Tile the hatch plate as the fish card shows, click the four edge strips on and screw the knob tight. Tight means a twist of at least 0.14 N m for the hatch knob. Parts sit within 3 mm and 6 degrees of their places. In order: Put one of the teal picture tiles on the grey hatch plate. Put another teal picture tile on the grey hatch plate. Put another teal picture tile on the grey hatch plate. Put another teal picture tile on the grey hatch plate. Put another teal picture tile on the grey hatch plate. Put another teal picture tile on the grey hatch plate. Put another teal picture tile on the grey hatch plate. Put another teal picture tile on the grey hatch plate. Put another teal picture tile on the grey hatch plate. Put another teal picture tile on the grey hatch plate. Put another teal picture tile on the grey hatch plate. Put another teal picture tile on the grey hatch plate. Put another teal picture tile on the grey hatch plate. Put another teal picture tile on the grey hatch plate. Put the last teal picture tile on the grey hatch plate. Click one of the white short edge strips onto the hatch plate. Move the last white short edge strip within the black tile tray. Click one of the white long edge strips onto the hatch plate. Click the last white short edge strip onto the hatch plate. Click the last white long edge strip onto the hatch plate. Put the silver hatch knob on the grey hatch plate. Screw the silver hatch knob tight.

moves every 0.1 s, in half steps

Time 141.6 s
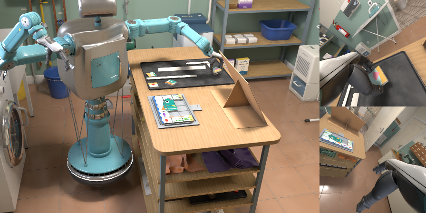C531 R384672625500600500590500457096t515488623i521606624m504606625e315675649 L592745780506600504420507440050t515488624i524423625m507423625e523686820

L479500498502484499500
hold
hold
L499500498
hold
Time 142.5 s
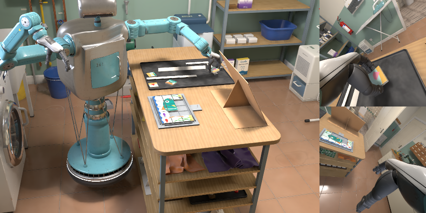C531 R385672623500600500591500458096t515488623i521606624m504606625e315675647 L590745779506600505423508436050t515488624i524423625m507423625e523686818

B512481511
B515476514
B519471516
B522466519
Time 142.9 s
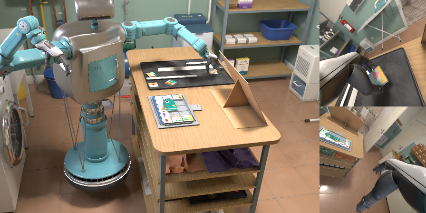C531 R387672609500600500593500462096t515488623i521606624m504606625e317675632 L585745775506600505426508433050t515488624i524423625m507423625e517686812

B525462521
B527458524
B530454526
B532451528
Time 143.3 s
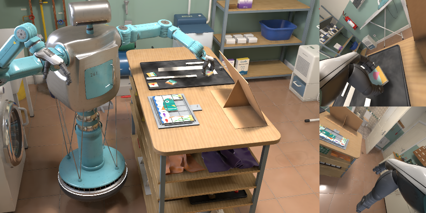C531 R393672587500600500595500469096t515488623i521606624m504606625e321675605 L578745767506600506432508427050t515488624i524423625m507423625e508686799

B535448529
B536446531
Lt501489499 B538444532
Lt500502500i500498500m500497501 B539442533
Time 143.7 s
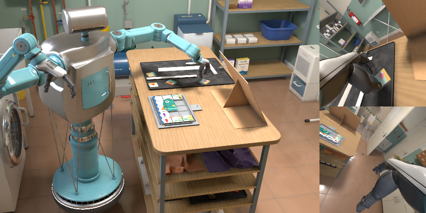C531 R403672559500600500598500478096t515488623i521606624m504606625e329675571 L570745756505600506439508421035t515478623i524427625m506428624e497686781

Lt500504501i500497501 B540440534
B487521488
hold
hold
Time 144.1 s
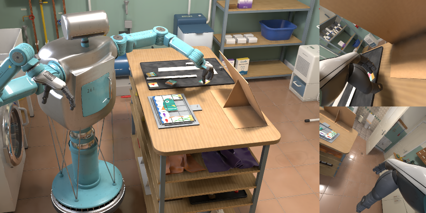C531 R405674550499600502597501477096t515488623i521606624m504606625e331676557 L574745744504600507437509423043t515482624i524424626m506424625e500686767

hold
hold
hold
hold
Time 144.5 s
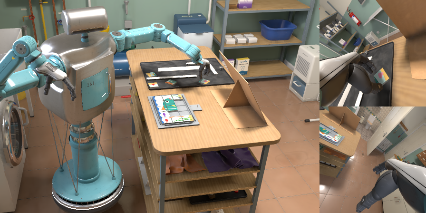C531 R402673560500600501597500478096t515488623i521606624m504606625e330676570 L571745756505600507438508422043t515482624i524424626m506424625e497686781

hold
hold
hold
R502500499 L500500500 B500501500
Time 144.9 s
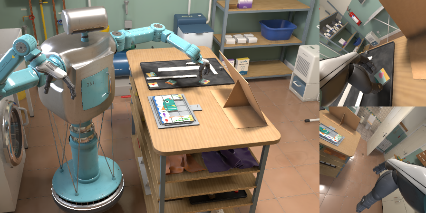C531 R402672560500600500597500478096t515488623i521606624m504606625e330675569 L570745756505600506438508422043t515482624i524424626m506424625e497686780

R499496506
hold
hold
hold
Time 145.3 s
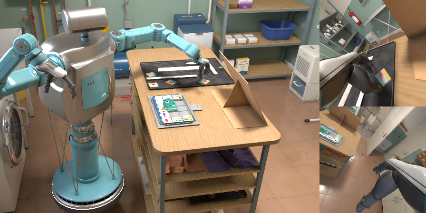C531 R402672561500600500597500478096t515488623i521606624m504606625e330675570 L570744757505600506438508422043t515482624i524424626m506424625e497686781

L508504507497500502500t500505500i500496500m500496500
L514510515494500505500t500510500i500490500m500490500
L518526517492500506500t500515500i500486500m500485500
L516538515492500506500m500489500
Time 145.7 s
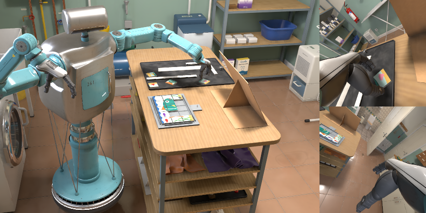C531 R402672562500600500597500478096t515488623i521606624m504606625e330675570 L573748760501600502438502421067t515494625i524412626m506412625e497686781

L511538512
L505528506498500501500
hold
L500504500
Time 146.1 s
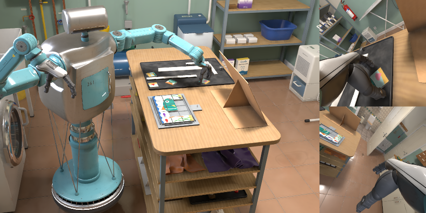C531 R402672562500600500597500478096t515488623i521606624m504606625e330675570 L574753761500600500438500421074t515498624i524409626m506409625e498688780

hold
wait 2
L500512503t500495500i500505500m500506500
L498524507t500489500i500510500m500511500
L499526506t500489500i500511500m500512500
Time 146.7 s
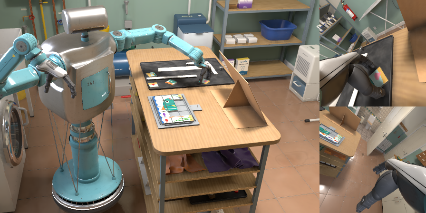C531 R402672562500600500597500478096t515488623i521606624m504606625e330675570 L574755761500600500438500421064t515493625i524414626m506415625e498688779

L500520503t500489500i500510500m500506500
L500512500t500497500i500505500m500505500
Lt501500500i500500499m500501500
Lt501496499i500502499m500503499
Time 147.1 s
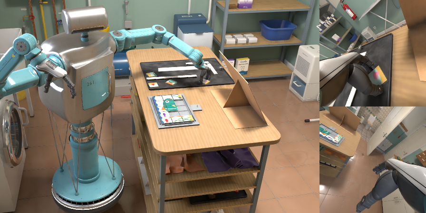C531 R402672562500600500597500478096t515488623i521606624m504606625e330675570 L574758762500600500438500421052t515488624i524421625m506421625e498689779

L499504498t501491499i499504499m500504499
L499498498
L500492500t501489499i500506500m500506499
L500484500i500506500
